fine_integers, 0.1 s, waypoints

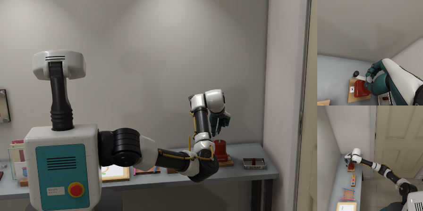R 557 -563 144, 6 8 -99, 88 -47 1, 13, tips 16 33 124, 24 60 125, 6 61 125, -10 43 56, -22 42 51. Base. Camera -1294 -213 992, 93 -6 -36, -8 -100 -4
55695,-56302,14416,-26566,-15863,-1410,1278,1562,3299,12438,2397,6033,12508,585,6120,12519,-1007,4258,5565,-2184,4162,5050,0,0,0

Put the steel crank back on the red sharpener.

54772,-58067,12796,-26245,-16237,-1696,79,1771,5943,11386,2143,4849,12085,553,4697,11872,-971,4124,5686,-2147,4161,5053,-8,37,5
